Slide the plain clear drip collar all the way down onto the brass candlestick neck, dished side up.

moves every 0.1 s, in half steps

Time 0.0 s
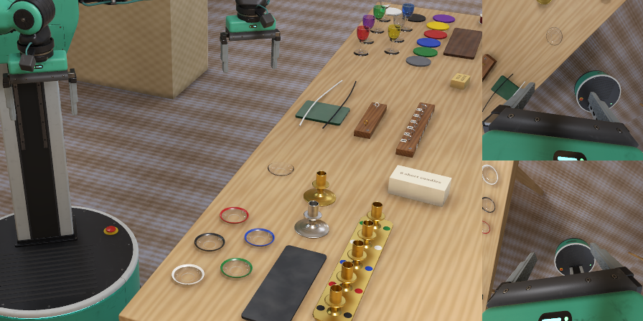C530 R403684621501600501403501477110e312642642 L508692704500600500403500477110e513662793

R497498503 L498498501
hold
R498498501
L501502502
L502506499498498501500
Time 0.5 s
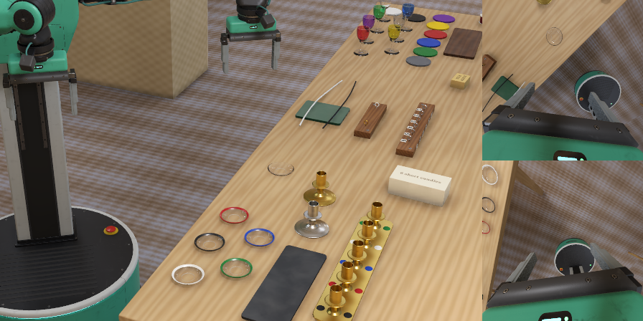C530 R403684621501600501403501477110e312642642 L508693704500600500403500477110e513662793

L506508498
L507510496499498502500e500506492
L509514495e501510496
L509518495499496502500e500508494
L511522495499496504500e500508494
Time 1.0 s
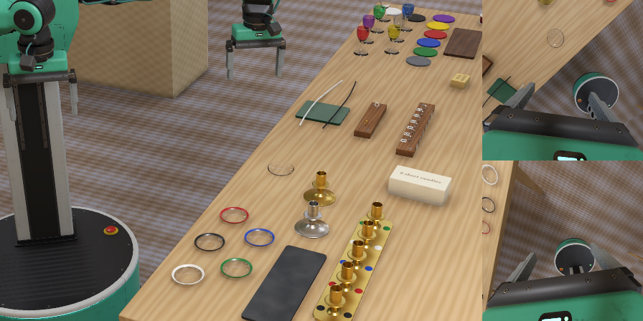C530 R403684621501600501403501477110e312642642 L511697702497600499404497474110e513664793

L512522492499496502500e501508489
L514526490499496502500e501512489
L514530490e501512489
L513532488499498502500e501512489
L513534488499498504500e501512489
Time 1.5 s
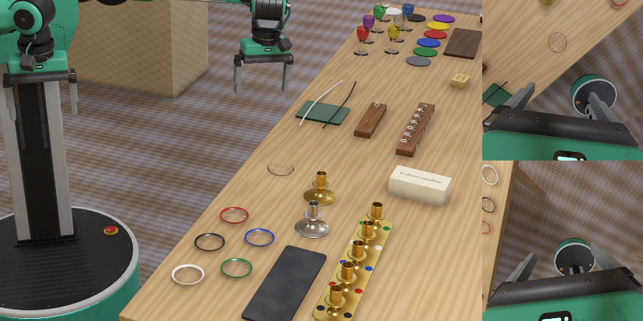C530 R403684621501600501403501477110e312642642 L515705699494600498404494472110e513668791

L515536486497498505500e501512489
L514538484e502510485
L512538482498498501500e502512485
L512538482498498501500e502512479
L512540482e502510479
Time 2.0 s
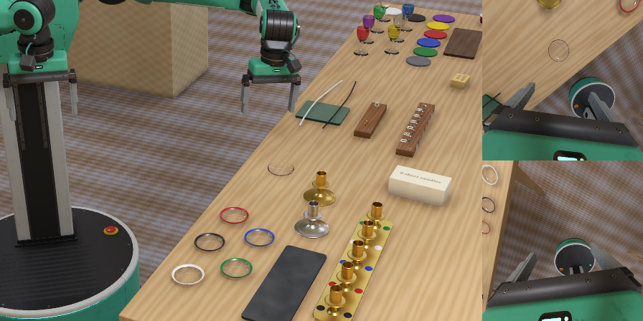C530 R403684621501600501403501477110e312642642 L519717693491600497405490471110e513673787

L510538483500500500500e502508479
L509538481e503508474
L509536481e503508474
L509534481499502498500e501514475
L509532481e501512475
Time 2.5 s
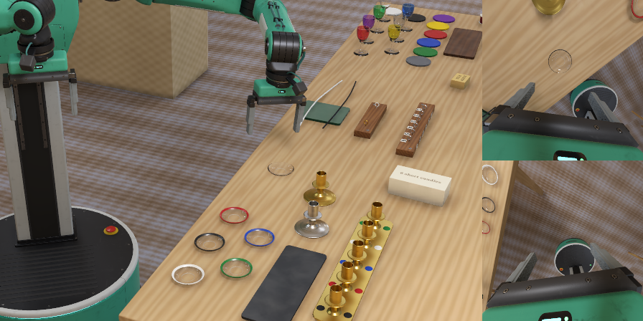C530 R403684621501600501403501477110e312642642 L522728687491600498405491472110e514674782

R497498503 L509530479499502496500e501510475
L509526481501502496500e501512473
L510524483501502496500e501508475
L510520485501504496500e501504475
L510518485500504494500e501504475
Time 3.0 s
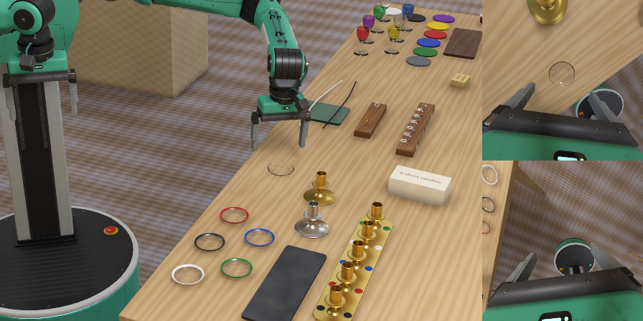C530 R403684621501600501403501477110e312642642 L525735681495600499404495474110e514675776

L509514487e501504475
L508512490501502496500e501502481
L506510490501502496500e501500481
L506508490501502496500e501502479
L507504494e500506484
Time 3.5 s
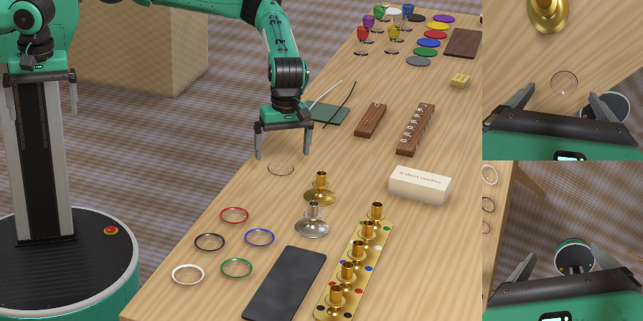C530 R403684621501600501403501477110e312642642 L527738678498600500403498476110e515674771

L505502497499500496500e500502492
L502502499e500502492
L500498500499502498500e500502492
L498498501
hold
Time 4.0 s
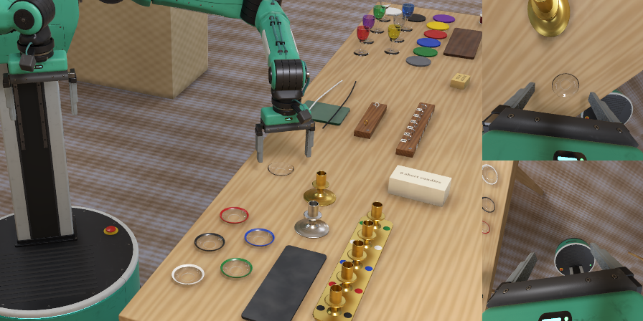C530 R403684621501600501403501477110e312642642 L528739677500600500403500477110e515674770

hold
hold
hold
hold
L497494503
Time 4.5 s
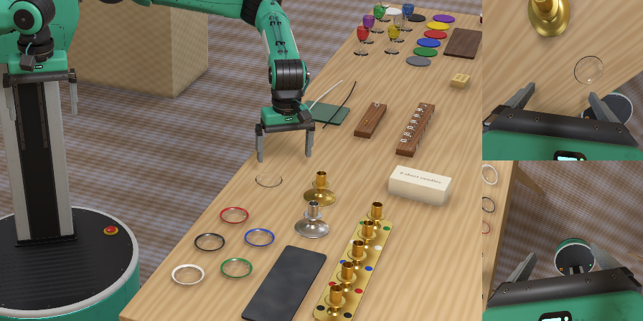C530 R403684621501600501403501477110e312642642 L528739677500600500403500477110e515674770

hold
hold
L496498501
hold
L492498494500500500484
L481502474
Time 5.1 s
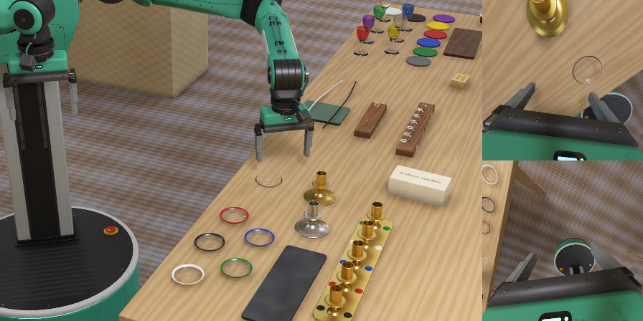C530 R403684621501600501403501477110e312641642 L527739676500600500403500477098e515674770

L470506456500498500482
L463508446
L465506447499500498497
L473504460
L481502476500500500500
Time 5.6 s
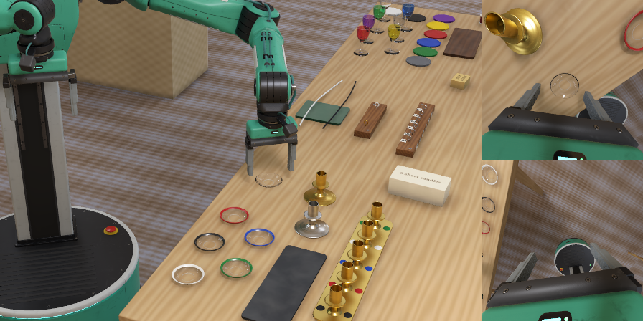C530 R403684621501600501403501477110e312641642 L519741664500600500403500476088e512682758

L489500491
hold
hold
L499506502
L501516504
L501522504
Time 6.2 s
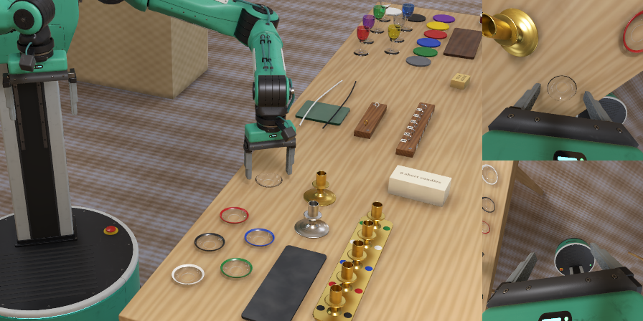C530 R403684621501600501403501477110e312641642 L518743663500600500403500476088e512684757

L499522502
L497516503
L499508502
L498502501
hold
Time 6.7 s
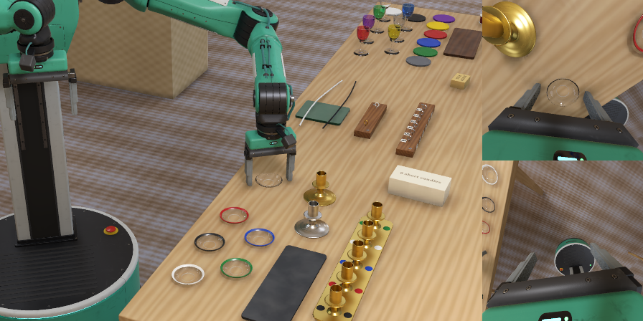C530 R403684621501600501403501477110e312641642 L519747663500600500403500476088e512685757

hold
L498496501499502498468
hold
hold
hold
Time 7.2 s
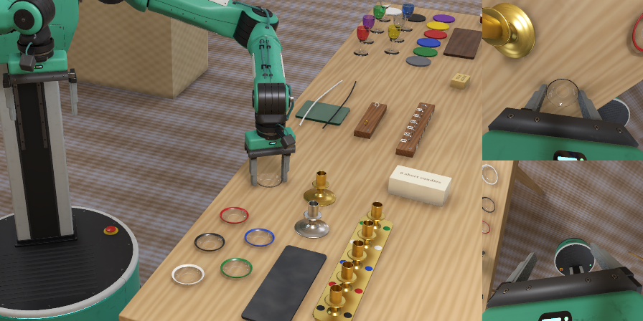C530 R403684621501600501403501477110e312641642 L519747663501600500403501477063e511685757

L499498502
hold
hold
L498498501500500500490
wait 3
L499484502
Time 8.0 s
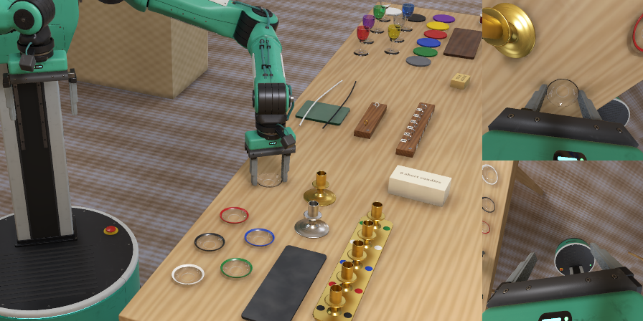C530 R403684621501600501403501477110e312641642 L519747663500600500403501477063e512685757

L499468502
L502446499498498501500
L509432495
L527426486
L547434475
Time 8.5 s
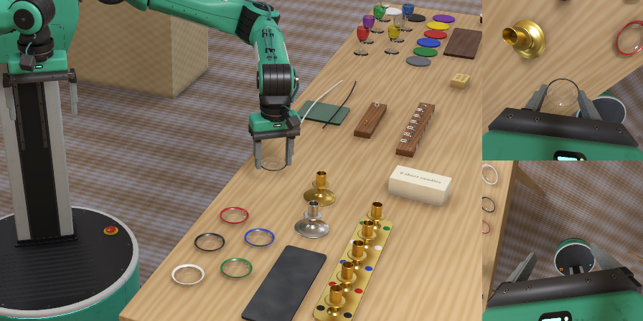C530 R403684621501600501403501477110e312641642 L522734662500600499403500476063e512682756

L563456466
L574476459
L574492461e486496427
L569500465
L559500472499500498500
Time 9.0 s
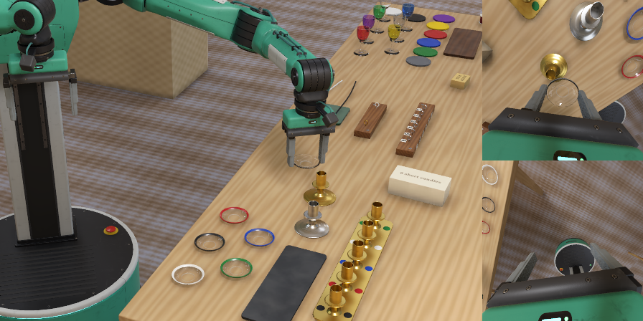C530 R403684621501600501403501477110e312641642 L541728651499600500403499477063e509681740

L544502478
L529500486
L517500493
L506498498
hold
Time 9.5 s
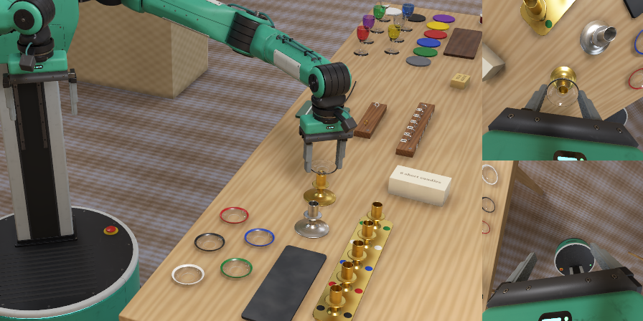C530 R403684621501600501403501477110e312641642 L548729647499600500403499477063e507680732

hold
L496498501
L494502502
L492504502
L494506502
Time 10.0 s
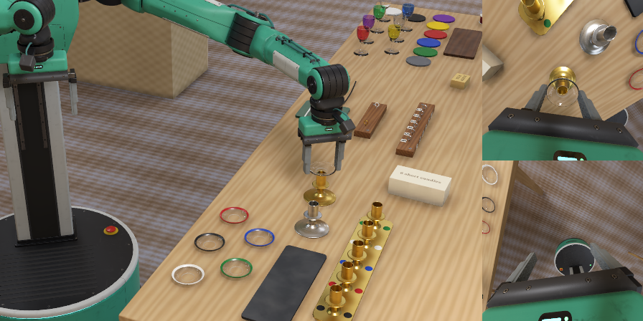C530 R403684621501600501403501477110e312641642 L548730647500600500403499477063e507680732

L496506501
L497508503
L497506503
L499506502
L498506501
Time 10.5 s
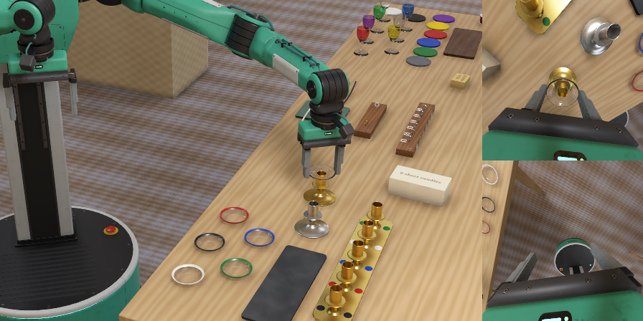C530 R403684621501600501403501477110e312641642 L548733647499600500403499477063e507681732

L496508501
L497508503
L497508503
L497506503
L496506501
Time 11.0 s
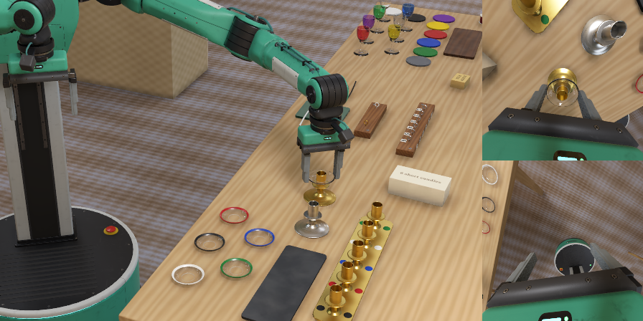C530 R403684621501600501403501477110e312641642 L547736647499600500403499477063e506682732

L498506501
L499506502
L499506502
L497506503
hold
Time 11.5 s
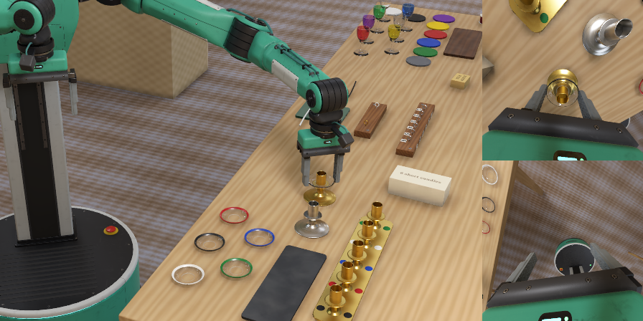C530 R403684621501600501403501477110e312641642 L547738647500600500403500477063e506683732

hold
L498500501
hold
hold
L497500503500500500525
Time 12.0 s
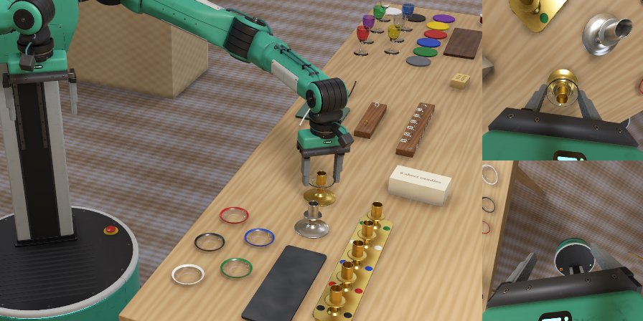C530 R403684621501600501403501477110e312641642 L547738647500600500403500477063e506683732

hold
hold
hold
L496488501500500500505
L498474501
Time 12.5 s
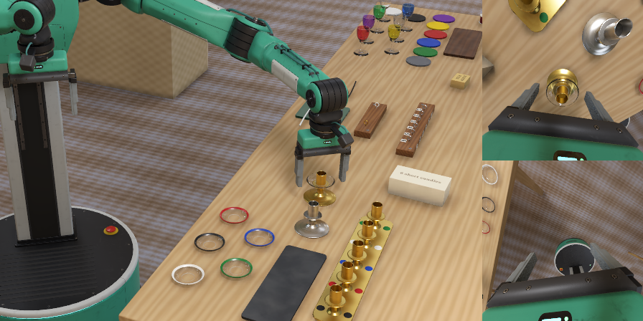C530 R403684621501600501403501477110e312641642 L547737647499600500403499477093e506683732

L498452501500500500506
L497428503
L497416503500500500505
L498416501
L496432501500500500506
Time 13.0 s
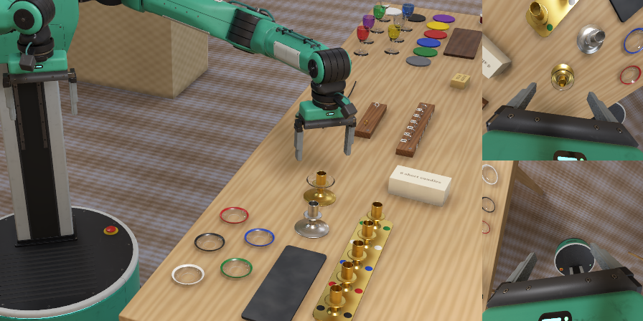C530 R403684621501600501403501477110e312641642 L547718647499600500403499477110e507677732

L496450501
L496468501
L496484501
hold
hold
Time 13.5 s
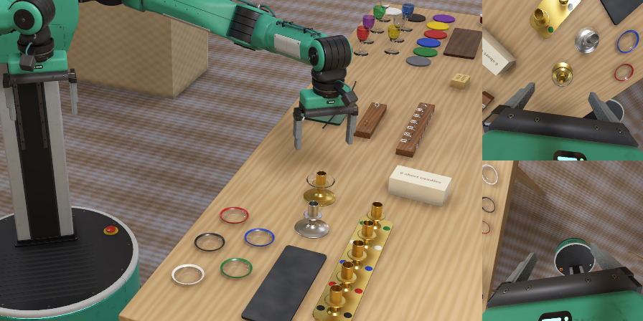C530 R403684621501600501403501477110e312641642 L547713647499600500403499477110e508675731

hold
hold
hold
hold
hold
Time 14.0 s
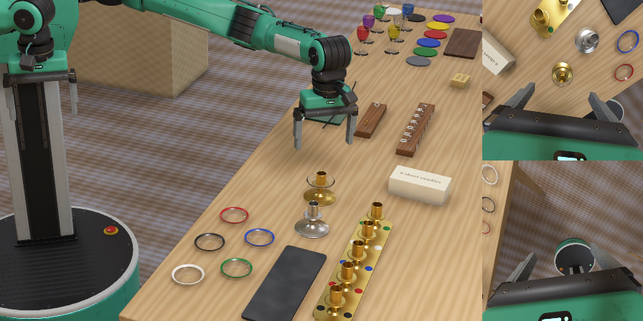C530 R403684621501600501403501477110e312641642 L547713647499600500403499477110e508675731

done
